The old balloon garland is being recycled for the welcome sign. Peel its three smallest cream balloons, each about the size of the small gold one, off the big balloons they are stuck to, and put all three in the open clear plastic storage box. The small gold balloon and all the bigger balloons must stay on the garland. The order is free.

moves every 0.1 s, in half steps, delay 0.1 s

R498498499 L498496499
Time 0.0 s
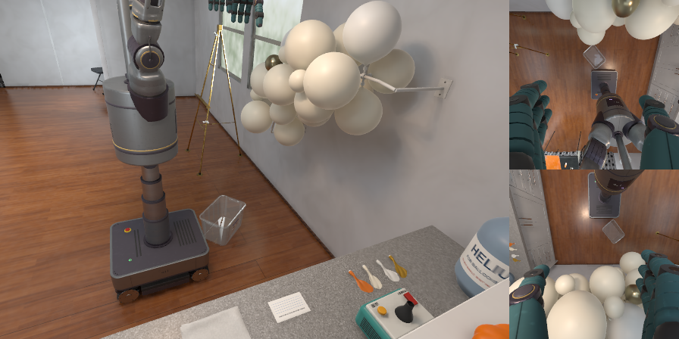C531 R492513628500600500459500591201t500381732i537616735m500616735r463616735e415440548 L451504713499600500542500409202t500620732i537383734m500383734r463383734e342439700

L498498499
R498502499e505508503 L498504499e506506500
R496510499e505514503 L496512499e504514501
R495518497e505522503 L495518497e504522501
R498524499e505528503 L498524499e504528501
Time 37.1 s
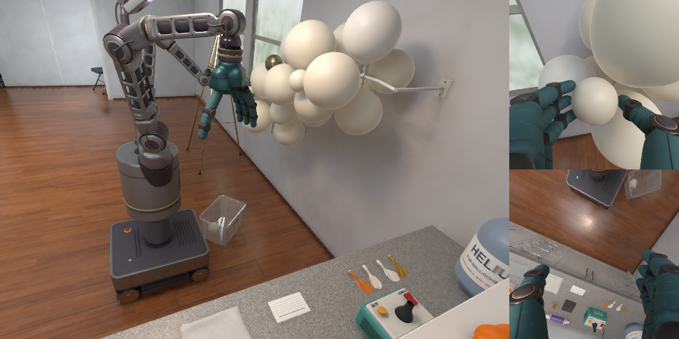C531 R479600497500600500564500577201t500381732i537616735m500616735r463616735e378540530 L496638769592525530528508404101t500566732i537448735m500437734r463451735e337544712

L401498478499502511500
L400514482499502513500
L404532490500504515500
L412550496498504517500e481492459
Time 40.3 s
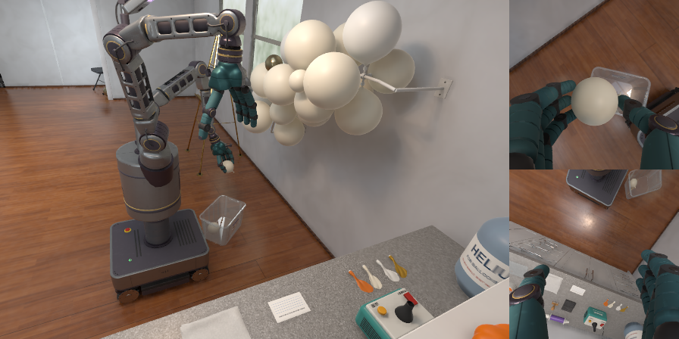C531 R479600497500600500564500577201t500381732i537616735m500616735r463616735e377540530 L464793745539592500482508402101t500566732i537448735m500437734r463451735e409603747

L500602461504510517500
L501602463504510517500
L497604466504510515500
L498606469504510515500
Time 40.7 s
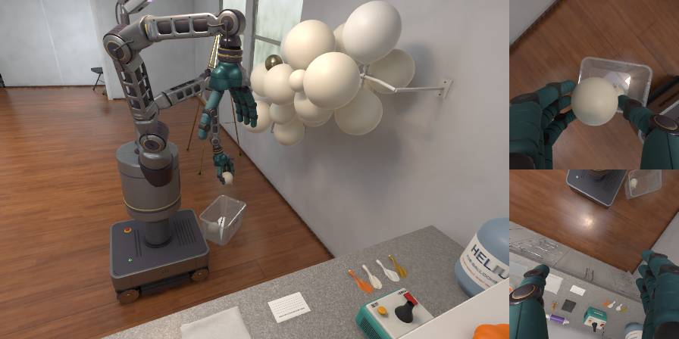C531 R479600497500600500564500577201t500381732i537616735m500616735r463616735e377540530 L464816737527596499473506404101t500566732i537448735m500437734r463451735e427621740

L497606474504512515500
L498604478506512515500
L496594485505510513500
L498580486504508509500
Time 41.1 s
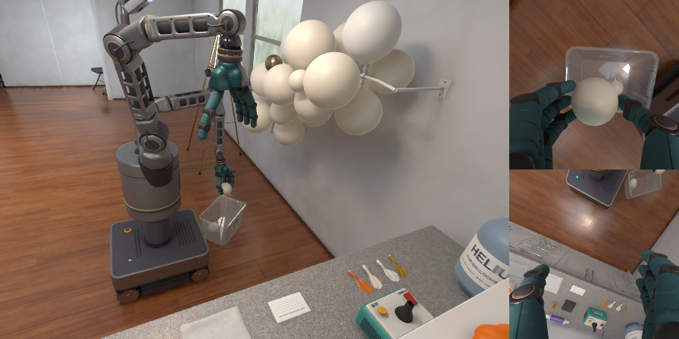C531 R479600497500600500564500577201t500381732i537616735m500616735r463616735e377540530 L463839731515599498464504407101t500566732i537448735m500437734r463451735e438642732

L500556492503506505500
L499536494503504503500
L500514498
hold
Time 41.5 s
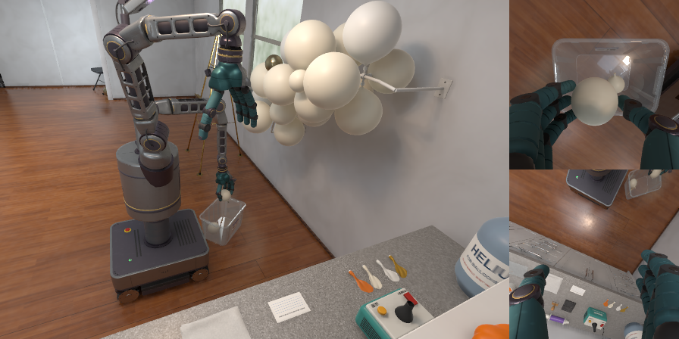C531 R479600497500600500564500577201t500381732i537616735m500616735r463616735e377540530 L463853729508600499459502409101t500566732i537448735m500437735r463451735e442656727

hold
hold
hold
hold
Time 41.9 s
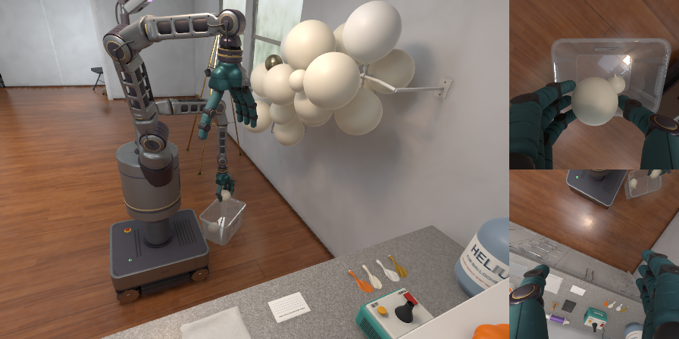C531 R479600497500600500564500577201t500381732i537616735m500616735r463616735e377540530 L463853729509600499459503409101t500566732i537448735m500437735r463451735e443656726

hold
L499498502
hold
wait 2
L500508498
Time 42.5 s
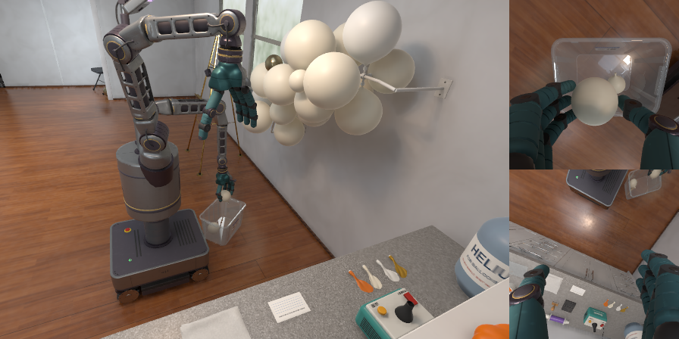C531 R480600497500600500564500577201t500381732i537616735m500616735r463616735e377540530 L463854730509600500459503409101t500566732i537448735m500437734r463451735e443656726

L498522499
L497540497
L498552499
L497570495
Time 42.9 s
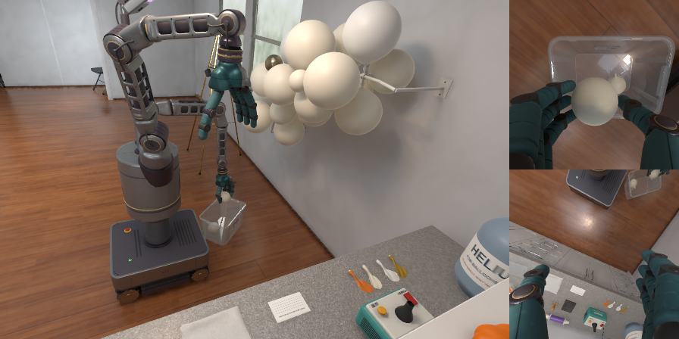C531 R480600497500600500564500577201t500381732i537616735m500616735r463616735e377540530 L463858729509600499459503409101t500566732i537448735m500437734r463451735e442661726

L497580497
L497586497
L500586498
L500588498
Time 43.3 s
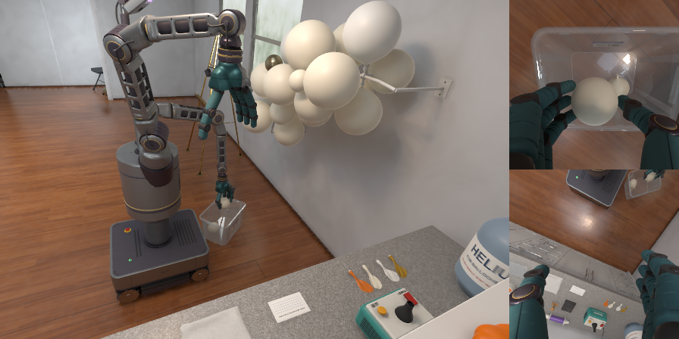C531 R480600497500600500564500577201t500381732i537616735m500616735r463616735e377540530 L462875729508600499458502409101t500566732i537448735m500437734r463451735e440679726

L500588500
L498586500
L498580500
L500572500
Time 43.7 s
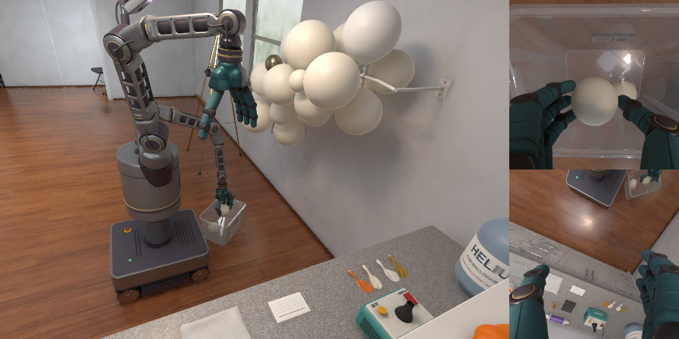C531 R479600497500600500564500577201t500381732i537616735m500616735r463616735e377540530 L462895729507600498458501409101t500566732i537448735m500437734r463451735e433699724

L500564500
L500552500
L500538500e473550484
L500522500e481534490
